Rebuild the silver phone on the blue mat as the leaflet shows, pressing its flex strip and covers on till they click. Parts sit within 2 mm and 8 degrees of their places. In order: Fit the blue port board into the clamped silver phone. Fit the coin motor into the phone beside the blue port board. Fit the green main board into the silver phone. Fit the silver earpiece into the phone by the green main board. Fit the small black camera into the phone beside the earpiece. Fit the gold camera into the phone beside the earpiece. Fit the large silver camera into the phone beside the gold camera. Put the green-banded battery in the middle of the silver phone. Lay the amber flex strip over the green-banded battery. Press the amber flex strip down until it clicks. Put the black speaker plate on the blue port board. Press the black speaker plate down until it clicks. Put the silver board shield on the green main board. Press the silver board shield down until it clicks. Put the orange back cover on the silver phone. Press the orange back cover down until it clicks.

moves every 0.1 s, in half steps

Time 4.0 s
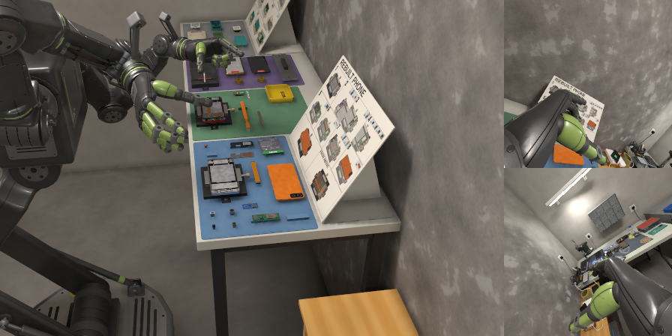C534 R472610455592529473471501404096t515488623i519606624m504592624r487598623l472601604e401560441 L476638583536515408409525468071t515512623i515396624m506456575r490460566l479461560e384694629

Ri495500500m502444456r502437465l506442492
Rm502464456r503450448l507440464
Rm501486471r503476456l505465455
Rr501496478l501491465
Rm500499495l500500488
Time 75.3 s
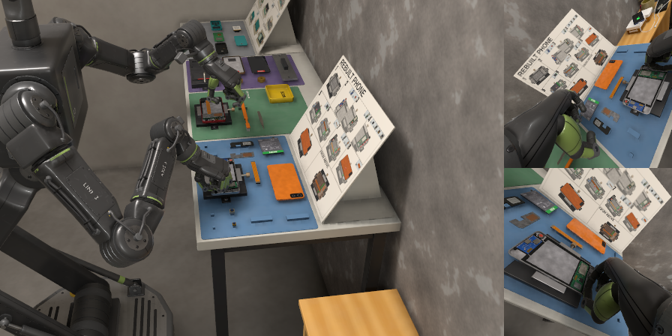C534 R472707532501600500600499508000t517540606i520551608m507544565r490541559l479540553e431685459 L477677593500600500407500537025t516481606i517425608m507456575r490460566l479461559e407669645

R502500497r500501499
R502500494r500501499
R497502493
R495502497
R496500499
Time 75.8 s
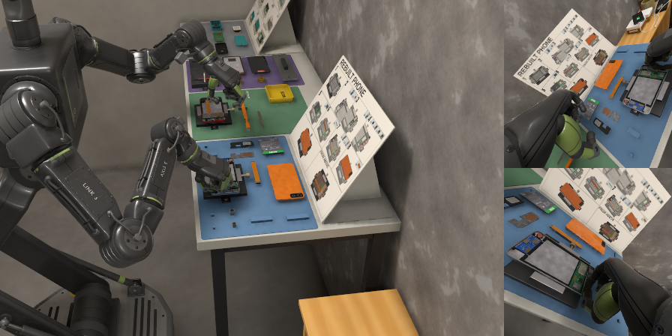C534 R472707531501600500600499508000t518540606i519551607m507544565r490542557l479541552e431685458 L477677593500600500407500537025t516481606i517425608m507456575r490460566l479461559e407669645

R497500501
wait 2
R498492499
R499484497
R503470488t500502499i500499499m500500502r500500502l501500501
R509462472t500498500i499505500m500500504l501499504
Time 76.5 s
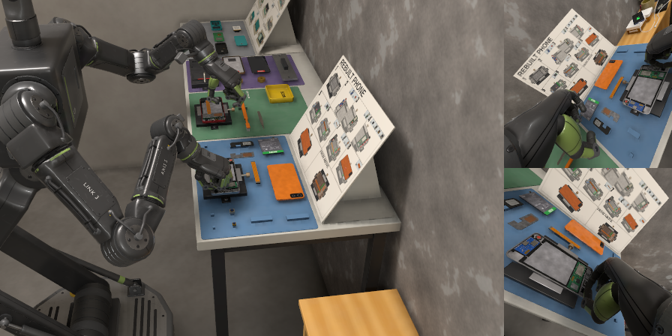C534 R473704530501600500600499508000t517540606i519551608m507544565r490542558l479541552e432684458 L477677593500600500407500537025t516481606i517425608m507456575r490460566l479461559e407669645

R519470446498498499500t500495500i499508500m500498506r500500505l501497505e503474452
R528482422i499507500m499500507r500499504l500498506e492468430
R532492413
R532498413r499500502l500500502
R529504416m500500502r499500502l500500501
